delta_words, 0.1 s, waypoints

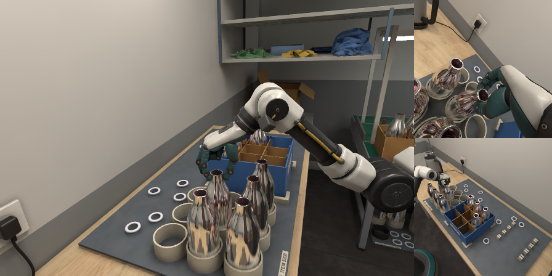R 7 310 550, -12 99 1, -99 -12 5, 29, tips 15 22 125, 24 65 126, 6 67 126, -10 40 66, -21 39 59. Base. Camera 1409, -2 36 93, 100 5 0

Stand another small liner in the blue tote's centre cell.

R right 1 tipaway 0 close 17t502519495i499493498m500494498r500500497l501500497 B500501500
